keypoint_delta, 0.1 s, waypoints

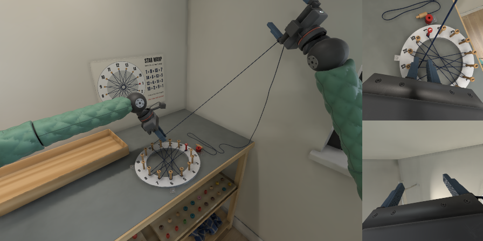R 325 -52 655, -35 -57 74, -24 82 52, 100. L -84 456 685, 50 86 5, 8 1 -100, 20. Base. Head -6 28. Camera 550, 0 47 88, 100 0 0

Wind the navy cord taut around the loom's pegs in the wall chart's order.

R510490496503499501502498501 L537414495503499470498499530 B500500500 E496500
